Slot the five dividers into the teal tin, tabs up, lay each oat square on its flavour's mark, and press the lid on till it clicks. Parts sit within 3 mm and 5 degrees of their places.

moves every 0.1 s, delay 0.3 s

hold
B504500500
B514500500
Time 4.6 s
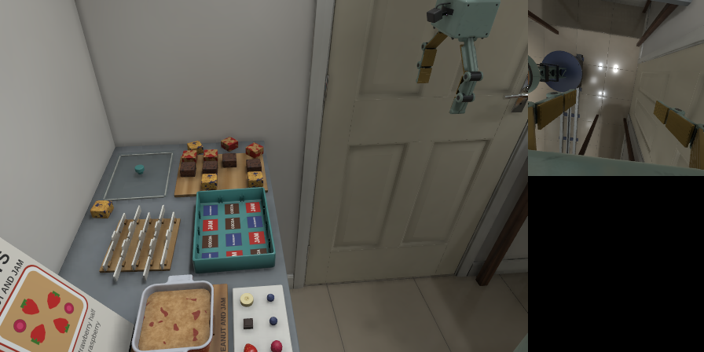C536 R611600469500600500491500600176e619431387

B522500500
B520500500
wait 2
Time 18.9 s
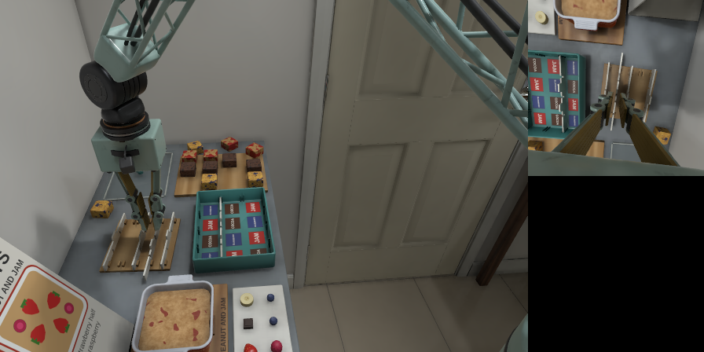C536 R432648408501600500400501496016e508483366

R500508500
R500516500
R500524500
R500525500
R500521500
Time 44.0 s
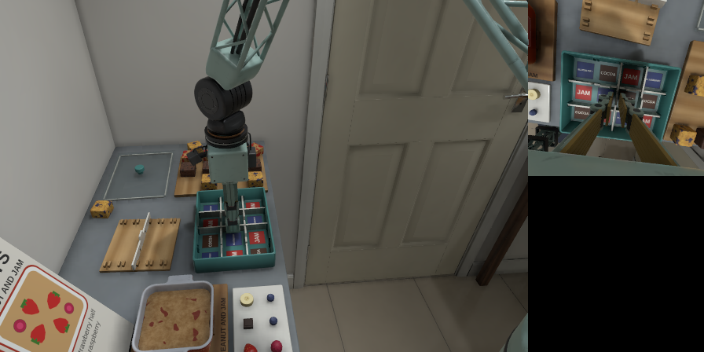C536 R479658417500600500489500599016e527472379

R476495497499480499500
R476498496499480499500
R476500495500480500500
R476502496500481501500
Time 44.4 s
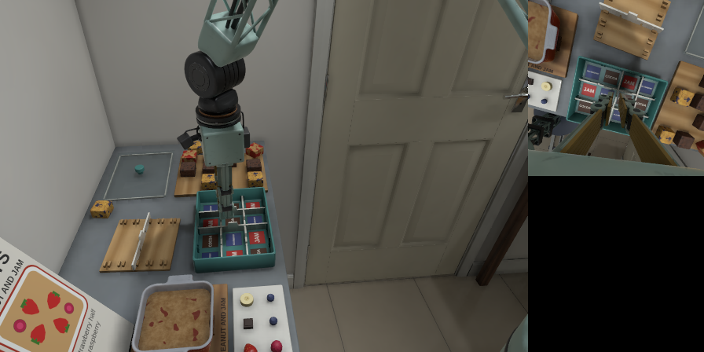C536 R476647416500600501476499597016e530467374

R476502495500481501500
R475501495500481501500
R476501496500480501500
R476502496500481501500
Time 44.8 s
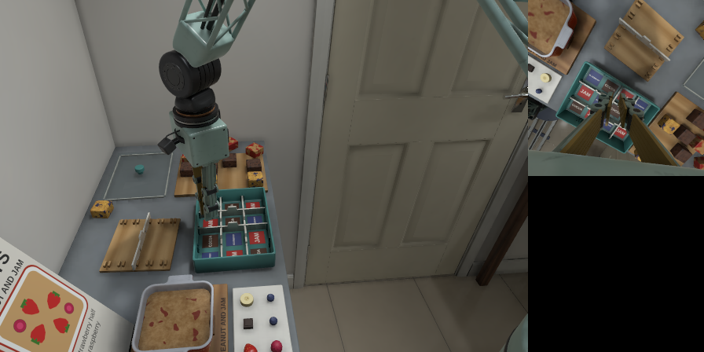C536 R464646415501600500447501585016e525470372

R476501496500481501500
R476501495500481501500
R476501496500481501500
R476502496500481501500
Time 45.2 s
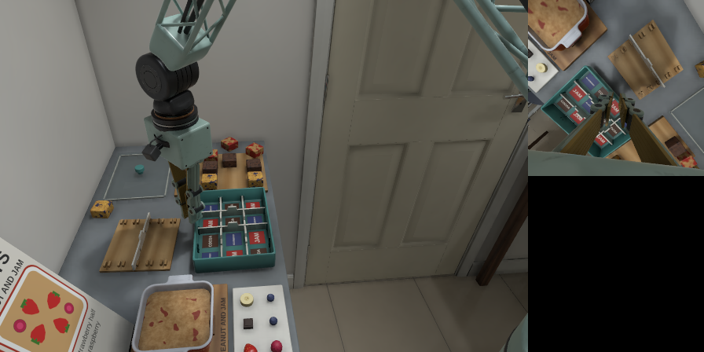C536 R454647413501600500425501566016e519474371

R475502495500480501500
R476501495500480501500
R476501496500481501500
R476502496500481501500
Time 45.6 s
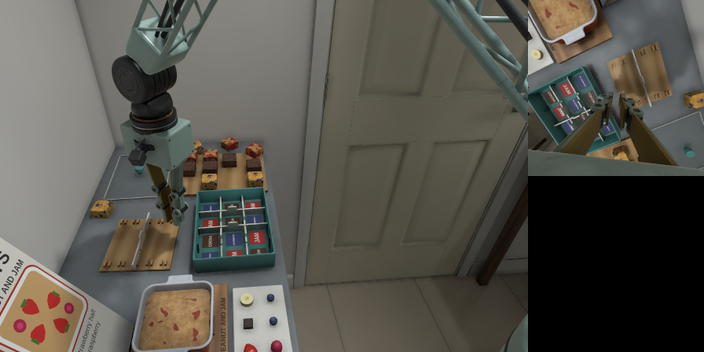C536 R444647411501600500410501543016e514478369

R474501495500481501500
R475501495500483501500
R479501496500489501500
R484502497500494502500
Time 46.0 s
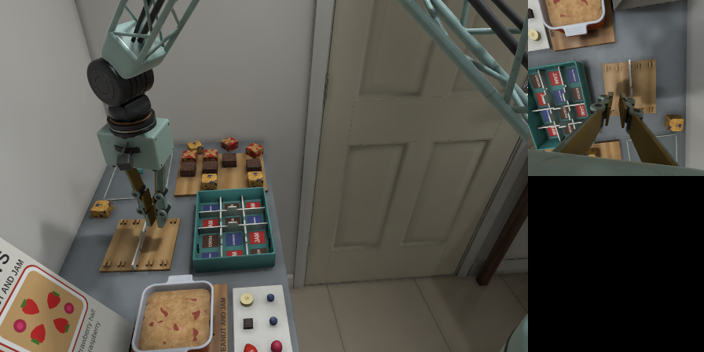C536 R434648409501600500401501515016e509483367

R492500498
R498500499
R500500500
hold
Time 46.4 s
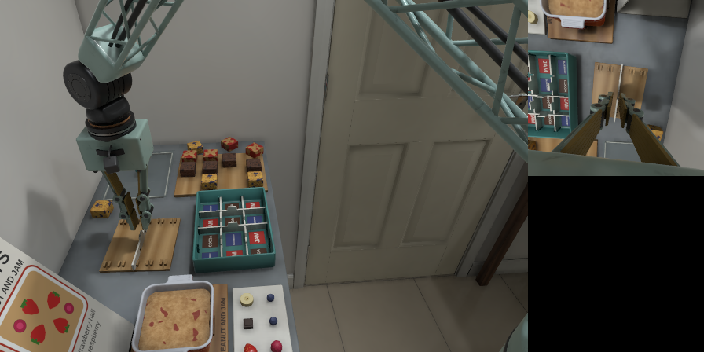C536 R425648408501600500400501497016e504487366

R500501500
R500507500
R500515500
R500523500
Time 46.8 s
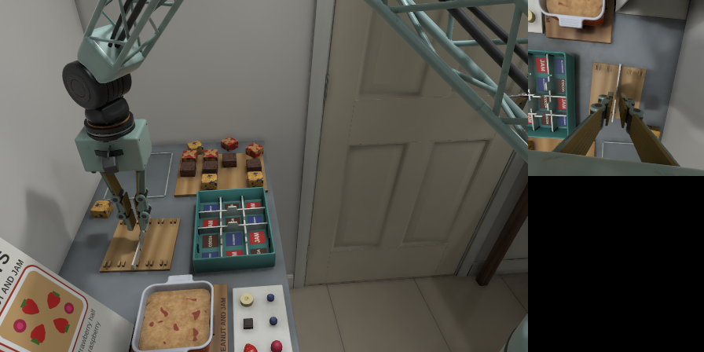C536 R424648407500600500400500497016e504487366

R500526500
R500521500
R500514500
R500506500
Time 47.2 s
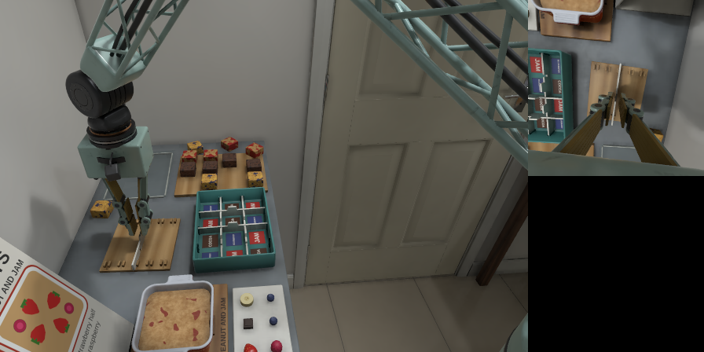C536 R424654407500600500400500497016e502490367

hold
hold
hold
R500500500500500500484
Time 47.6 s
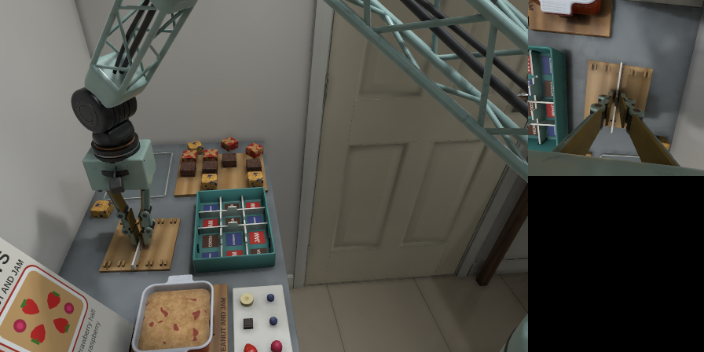C536 R424660407500600500400500497016e500494368

hold
hold
hold
hold
hold
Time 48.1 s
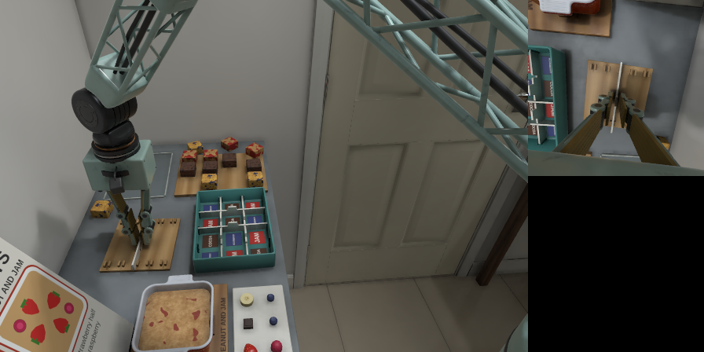C536 R424660407500600500400500497016e500494368

R500495500
R500487500
R502475500500501500500
R505466499500503500500
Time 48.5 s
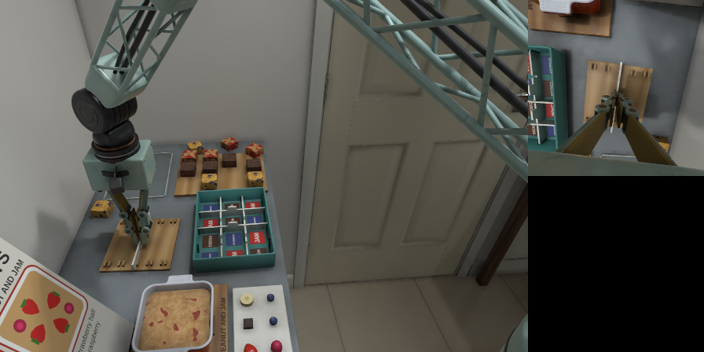C536 R424660407500600500400500497003e500494368

R511467499500507500500
R518477498499513500500
R523490498499518500500
R525496498499520500500
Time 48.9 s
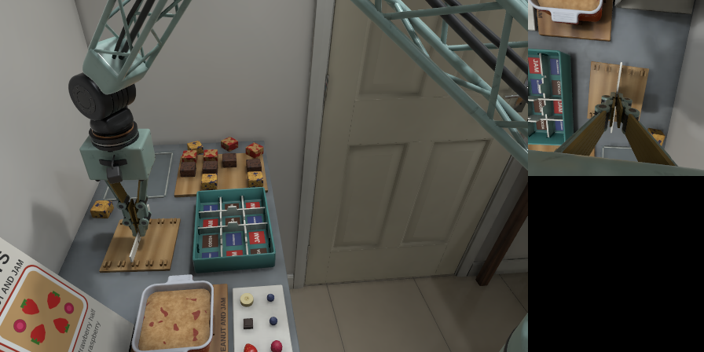C536 R425651407499600500400499499003e504488366

R525498499499520500500
R525500499499520500500
R524500498499520500500
R524500497499520500500
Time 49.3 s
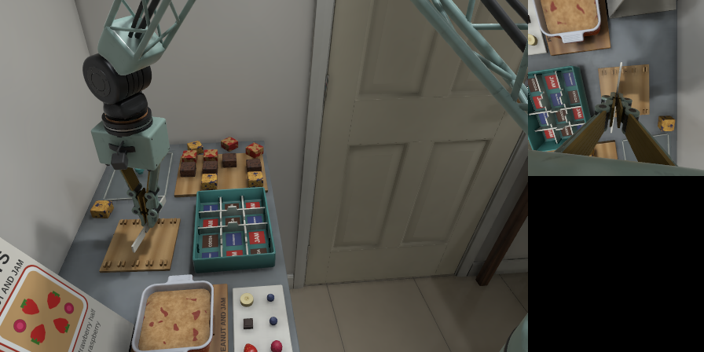C536 R434645406497600500402497522003e511479365

R524501498499520500500
R525501498498519500500
R525501498498519500500
R525501498498519500500
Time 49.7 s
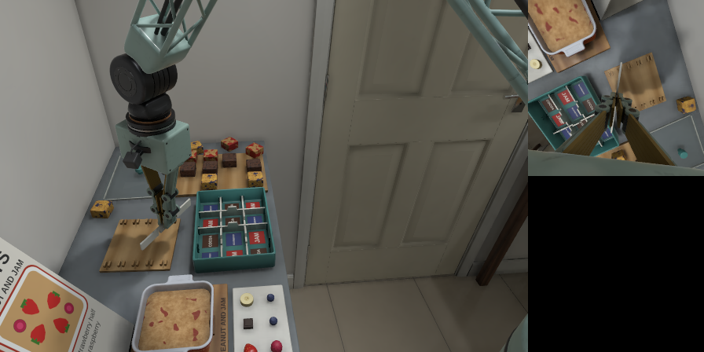C536 R444645406496600500413496549003e517474365

R524500498499520500500
R524500498499520500500
R525501498498520500500
R525501498498519500500
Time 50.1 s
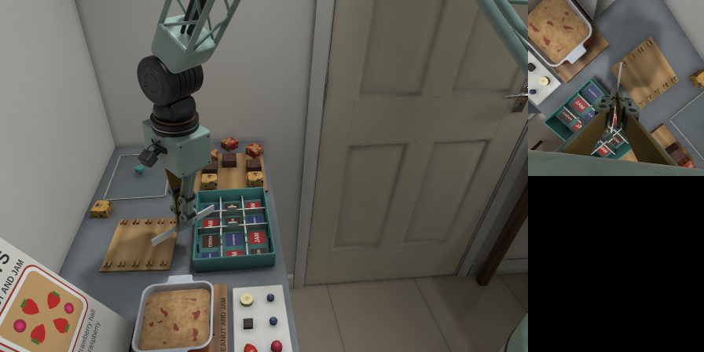C536 R454645405494600499431497572003e522469366

R524501498498519500500
R524501497498520500500
R525500498498520500500
R527500498498519500500
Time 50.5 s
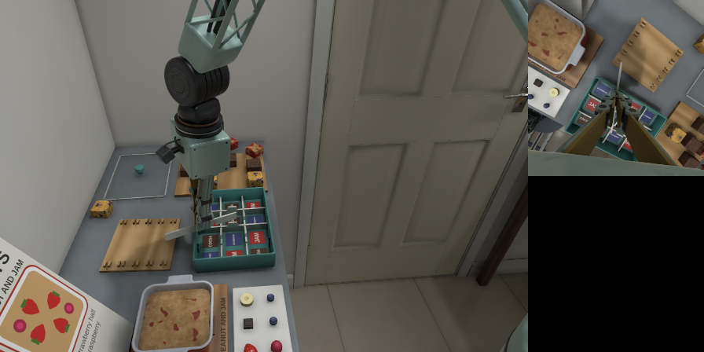C536 R465646404492600499454497589003e528465367

R525501498498515500500
R519501498499509500500
R512500499
hold
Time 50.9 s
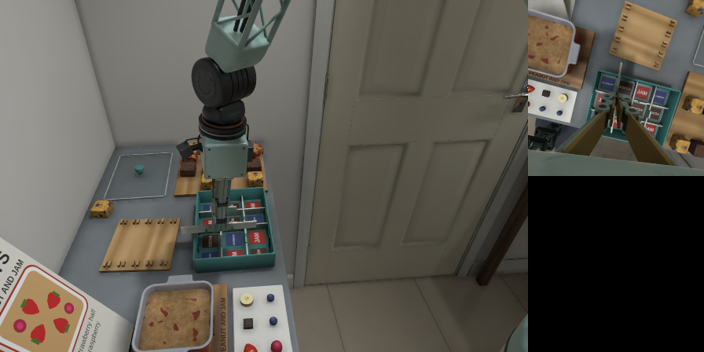C536 R475646403491600499482499598003e533461367

R501500500
hold
R500500500
R500504500
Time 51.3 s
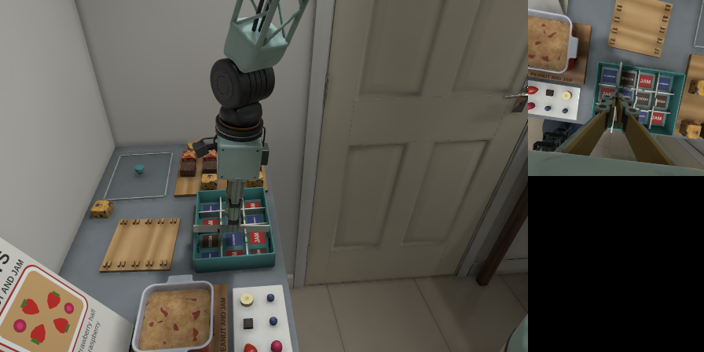C536 R481646402490600499490500599003e536460368

R500510500
R501513501500501500500
R503511501500501499500
R504507500500500498500
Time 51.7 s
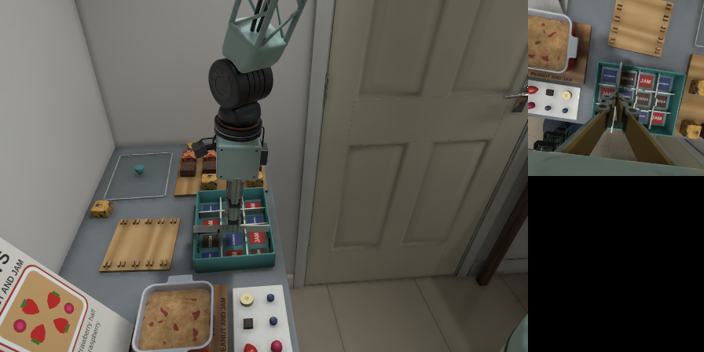C536 R481647402491600499489500599003e536460368

R501506499501500496500
R500509499501500495500
R499513500501500494500
R499514500501500496500
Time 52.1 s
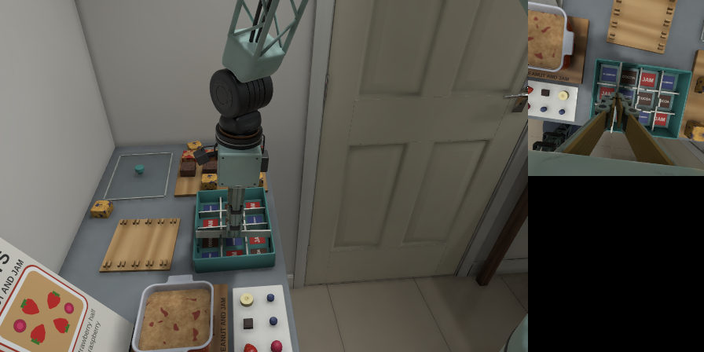C536 R481651403492600499490500600003e533463370

R499515500501500498500
R499515500
R500514500
R500511500
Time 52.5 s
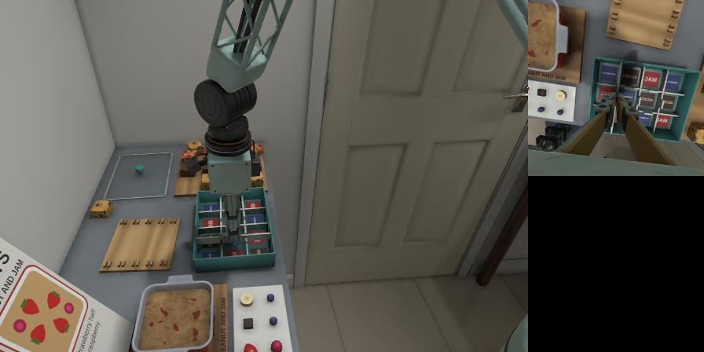C536 R481656403500600499490501600003e527467371

hold
hold
R500502500500500500540
R500502500499500500540
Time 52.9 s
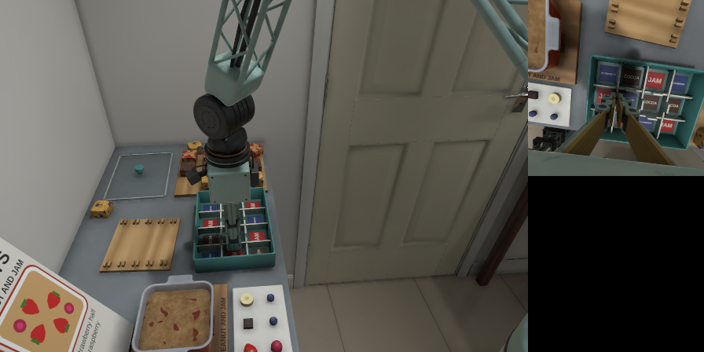C536 R481661403500600500490500599003e524471372

R500502500499500500540
R500502500500500500540
R500502499500500500540
R500501499500500500538
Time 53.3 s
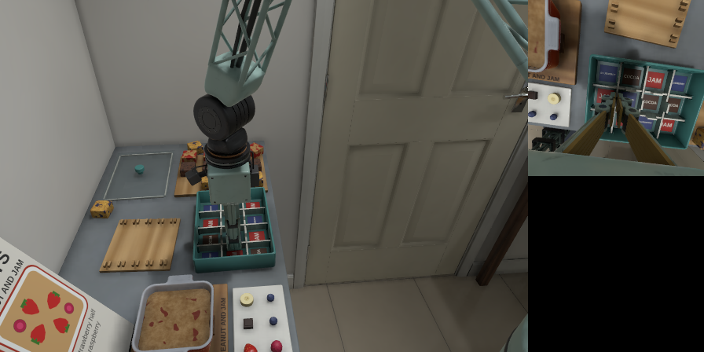C536 R481661403500600500490500599003e524471372

hold
hold
R500499500
R500492500
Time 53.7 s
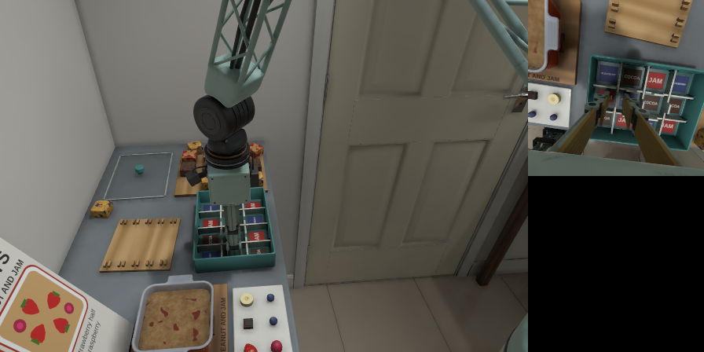C536 R481662402500600500490500599033e524471372

R499483501
R499472502
R498466506
R494471518
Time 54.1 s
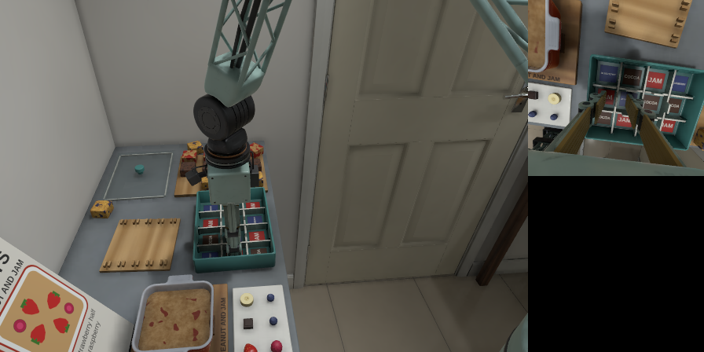C536 R481661402500600500490500599050e524471372

R488481533500501500500
R483493545
R482499549
R482503551500501500500
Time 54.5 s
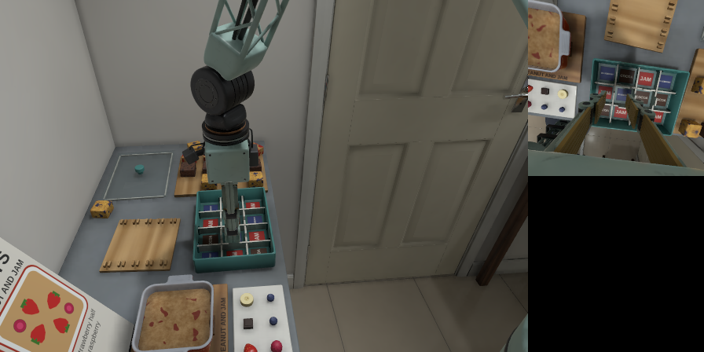C536 R480648405500600500490499599050e531464369

R482504551
R482503551
R482503551502501501500
R482503551
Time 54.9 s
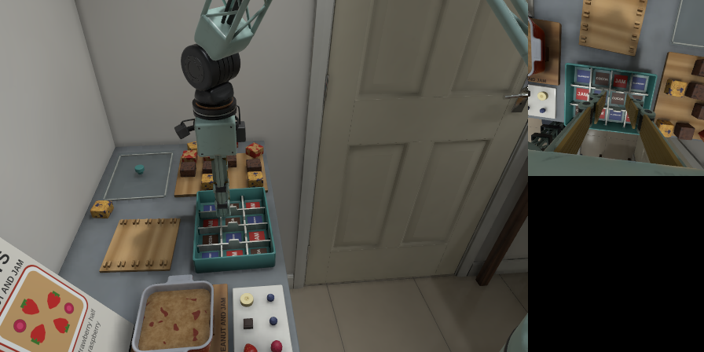C536 R473646425501600499491501600050e530470379

R483503549502501501500
R484502544502501501500
R487502538
R491502526
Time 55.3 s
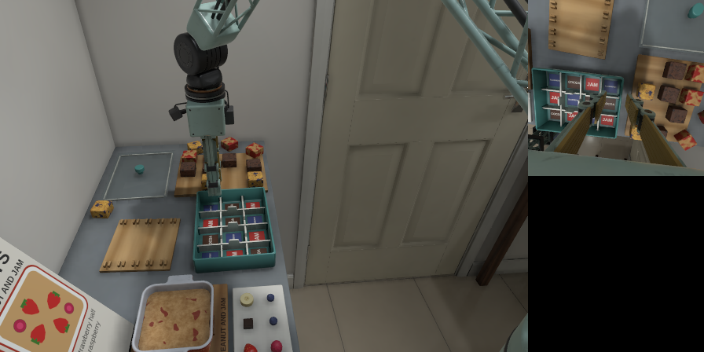C536 R465647446501600498492502600050e527480390

R494502516
R497501507
hold
R500500500
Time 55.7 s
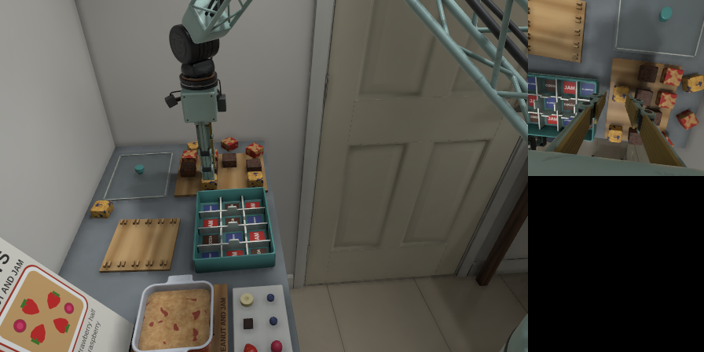C536 R460648461501600498493502600050e525489398

hold
R500501500500500500504
R500505500
R500510500500501500500
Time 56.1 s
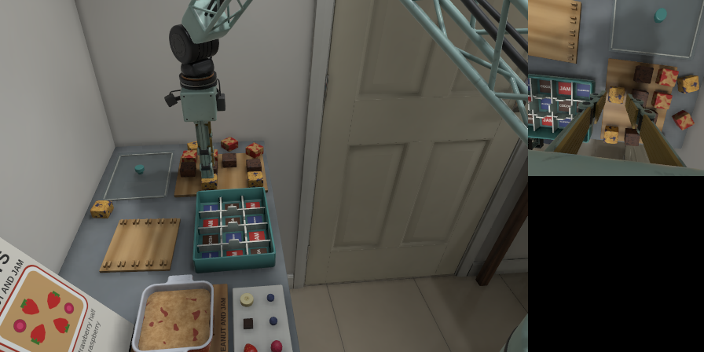C536 R459648463500600500493500600050e525490399

R500514500
R500516501
R500514501
R500510500
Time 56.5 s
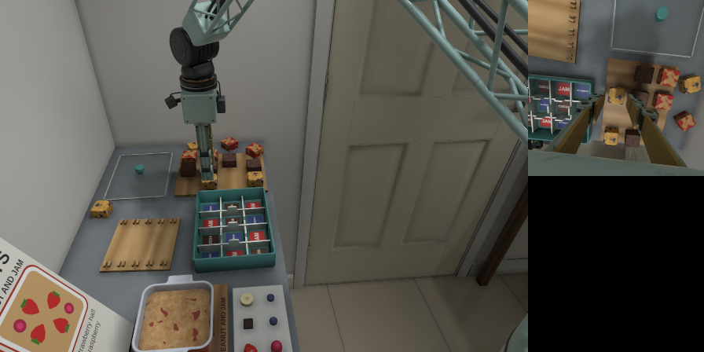C536 R459650463500600499494501600054e524491399

hold
hold
hold
R500500500500500500486
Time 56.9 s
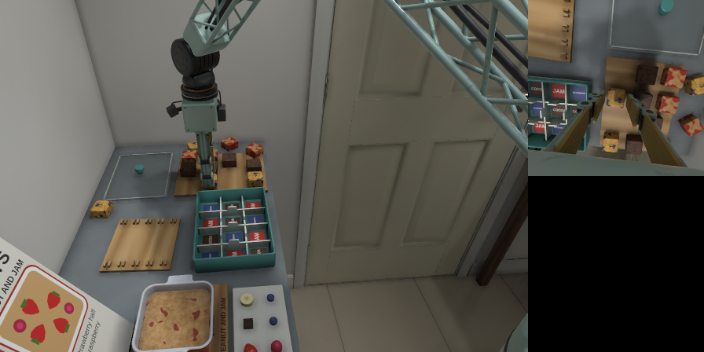C536 R459655463500600499494501600054e523494401

hold
hold
hold
R500499500
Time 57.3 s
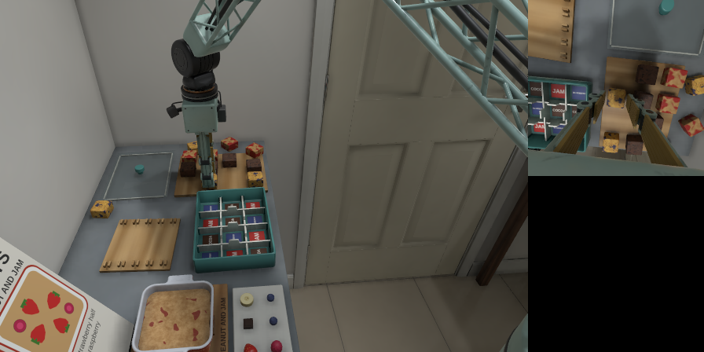C536 R459656463500600500494500600052e523494401

R500493500
R500486500
R500476498501500500500
R500470494503500500500
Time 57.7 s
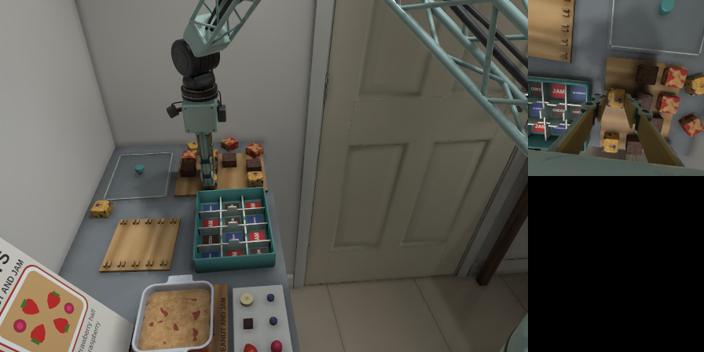C536 R459655463500600500494500600042e523494401

R502473482506499501500
R504481470510498501500
R504492459513498501500
R505498454514498500500
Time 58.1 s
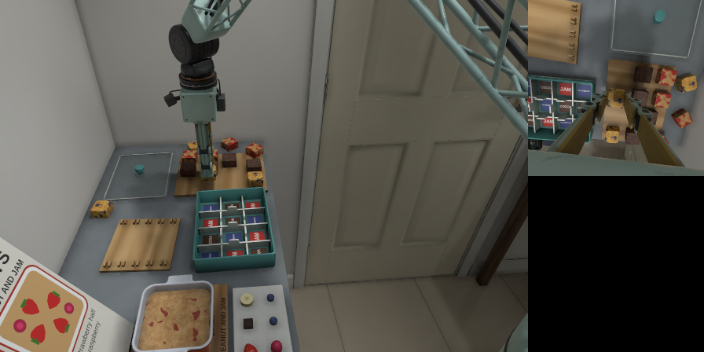C536 R459645462499600503494497600042e525488397

R505502456512498499500
R504502464509499499500
R503502475505500499500
R501501485502500499500
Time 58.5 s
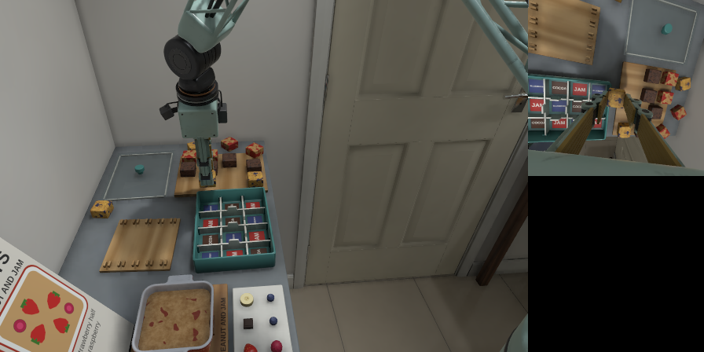C536 R461642445497598521491479597042e527474381

R501501494
R501501498
hold
hold
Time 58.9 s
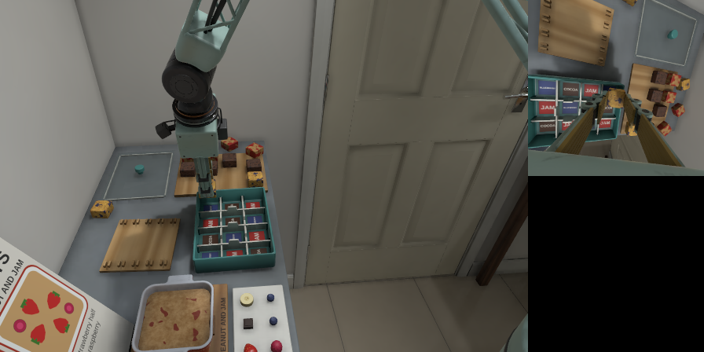C536 R462643436497596528491471595042e525469371

R500506500
R500512500
R500519500
R500520500
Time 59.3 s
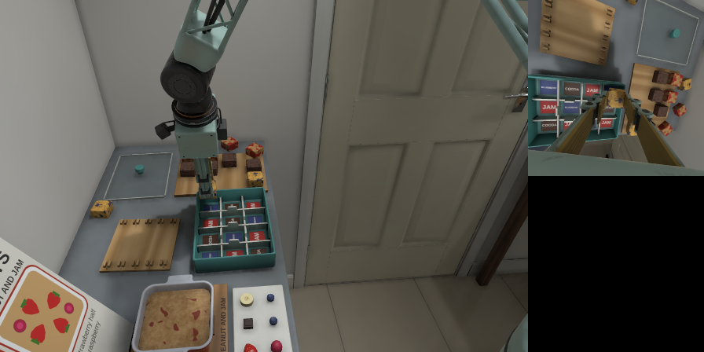C536 R462643435497596528491472596042e525469371

R500519500
R500516500
R500511500
R500508500
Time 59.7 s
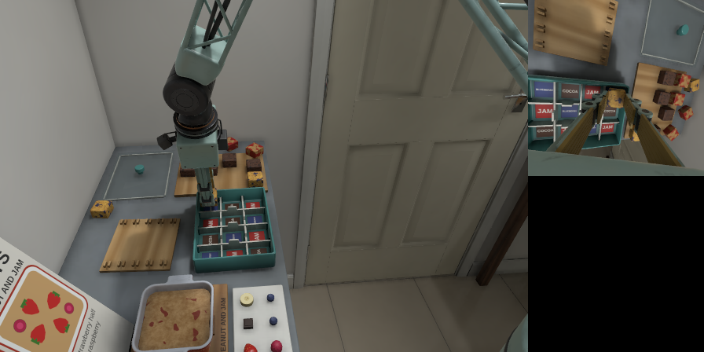C536 R462651435498596527490473596042e522473373

R500505500
hold
hold
hold
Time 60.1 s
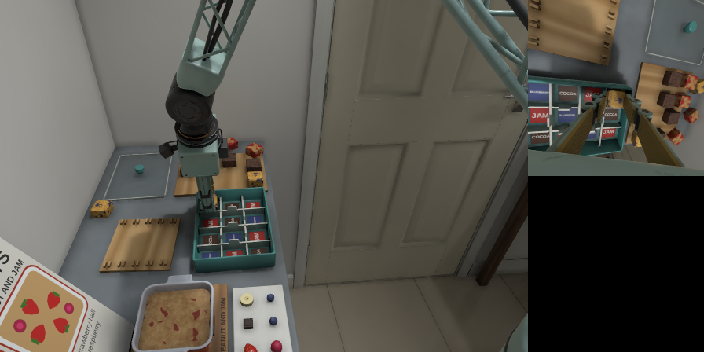C536 R462655435498596527490473596042e519476374

R500500500500499500507
hold
R500500500500500500500
hold
R500496499
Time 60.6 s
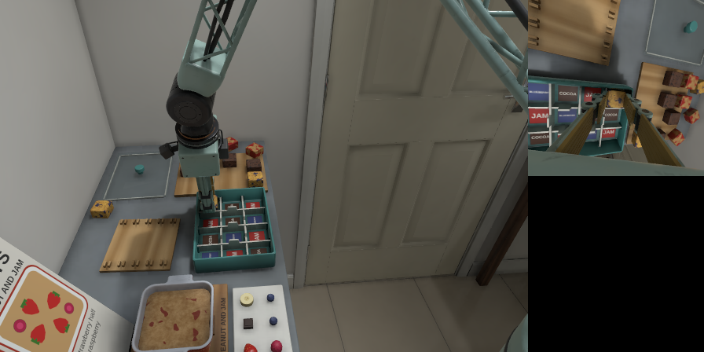C536 R462655435497596527490473596043e519476375

R500487497
R500480498499500500500
R499478502498501500500
R496484515495501500500
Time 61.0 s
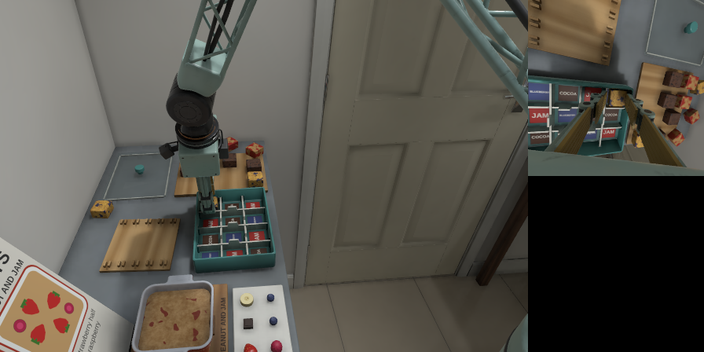C536 R462655435497596527490473596049e520476374

R491491531493502499500
R487499547491502499500
R486503553490502500500
R486503555490502500500
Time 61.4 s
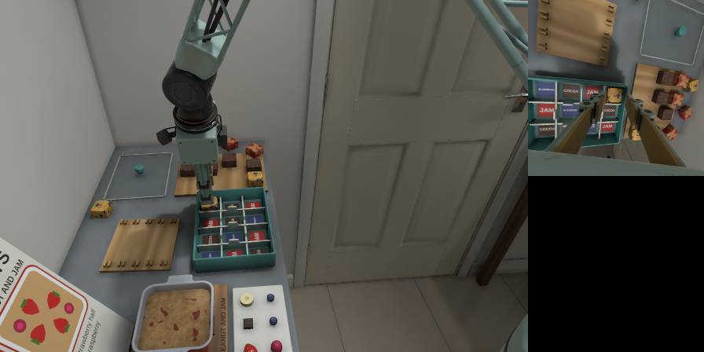C536 R462647437497597525491475596049e524472374

R485503556491502500500
R485504553492502501500
R488504547494502501500
R491503537496502501500
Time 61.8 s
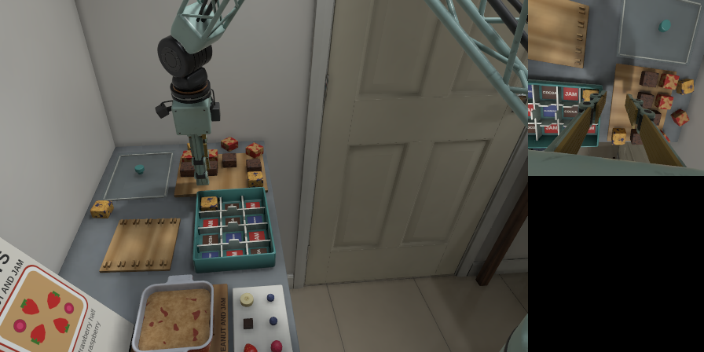C536 R456646457500599511494489599049e523484390

R493503525
R497502514
hold
hold
